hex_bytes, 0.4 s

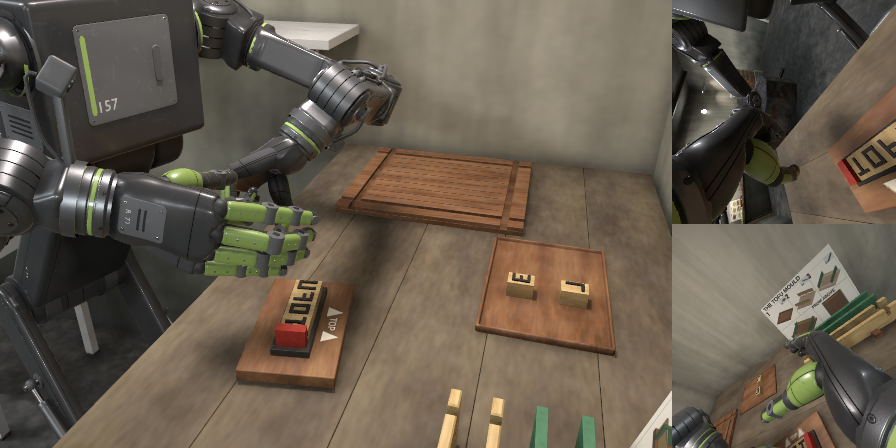R -71 240 546, 67 23 71, 71 11 -70, 96, tips 15 -12 123, 21 106 124, 4 106 125, -13 107 122, -28 104 102. L -113 369 703, -7 80 -59, 99 -2 -15, 32, tips 15 -15 124, 15 -79 125, 6 -43 74, -10 -40 66, -22 -39 59. Base. Camera 538, 0 44 90, 100 0 0

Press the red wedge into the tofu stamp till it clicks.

done
